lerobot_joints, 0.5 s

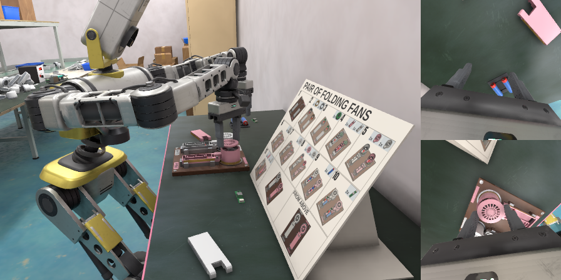R joints 94 -2 -82 83 -87 98 -74, 391 89 835, 0 0 -100, -36 -93 0, 57. L joints 100 93 -85 123 98 -103 -75, 304 395 840, -1 0 -100, -96 27 0, 82. Torso joints 229. Base. Camera 749 -743 1155, -42 84 -33, 90 43 -5
{"right_j1.pos": 93.5, "right_j2.pos": -1.7, "right_j3.pos": -82.4, "right_j4.pos": 82.9, "right_j5.pos": -87.2, "right_j6.pos": 97.8, "right_j7.pos": -73.9, "right_grip.pos": 52, "left_j1.pos": 99.9, "left_j2.pos": 93.2, "left_j3.pos": -85.4, "left_j4.pos": 122.8, "left_j5.pos": 97.8, "left_j6.pos": -102.6, "left_j7.pos": -75.4, "left_grip.pos": 75, "t1.pos": 228.7, "forward.pos": 0.0, "left.pos": 0.0, "turn_left.pos": 0.0}

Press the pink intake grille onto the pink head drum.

{"right_j1.pos": 92.8, "right_j2.pos": -2.5, "right_j3.pos": -82.2, "right_j4.pos": 81.7, "right_j5.pos": -88.2, "right_j6.pos": 98.0, "right_j7.pos": -74.8, "right_grip.pos": 46, "left_j1.pos": 104.9, "left_j2.pos": 102.1, "left_j3.pos": -94.4, "left_j4.pos": 113.9, "left_j5.pos": 91.2, "left_j6.pos": -100.7, "left_j7.pos": -125.9, "left_grip.pos": 75, "t1.pos": 230.9, "forward.pos": 0.1, "left.pos": 0.1, "turn_left.pos": 0.0}
